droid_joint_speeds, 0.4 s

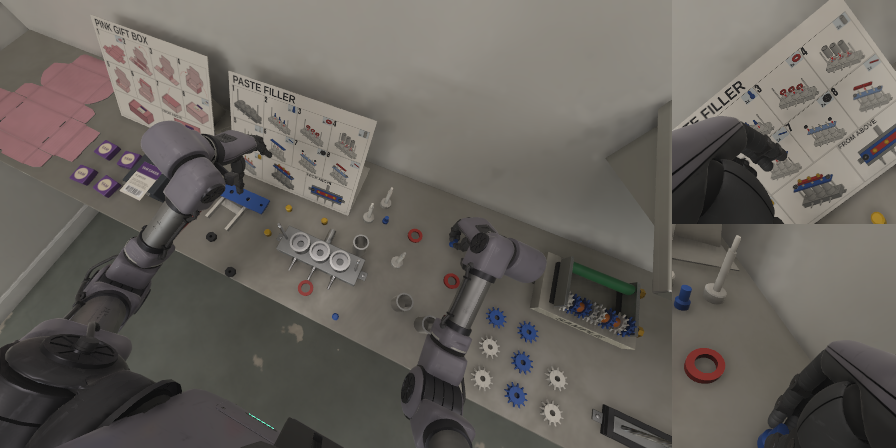R joints 17 -5 94 13 -79 -29, 559 -187 53, 0 0 -100, 86 50 0, 4, tips 15 36 124, 21 55 125, 5 55 125, -11 40 61, -27 38 56. L joints 2 39 134 31 -92 26, 443 359 216, 0 0 -100, -100 0 0, 96, tips 15 12 123, 26 -105 124, 5 -106 125, -16 -106 122, -40 -102 103. Torso joints 527. Base. Head 25 69. Camera 210 24 764, 33 16 -93, 43 -90 0

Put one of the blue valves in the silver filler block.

[0.01, 0.00, 0.04, 0.00, -0.05, 0.01, 1.00, 0.000, 0.000, 0.000, 0.000, 0.000, 0.000, 0.000, 0.000, 0.000, 0.000, 0.001, -0.007, 0.000, 0.003, -0.005, 0.00, 0.00, 0.00, 0.00, 0.00, 0.00, 0.00, 0.000, 0.000, 0.000, 0.000, 0.000, 0.000, 0.000, 0.000, 0.000, 0.000, 0.000, 0.000, 0.000, 0.000, 0.000, 0.000, 0.000, 0.000, 0.000, 0.00, 0.00]
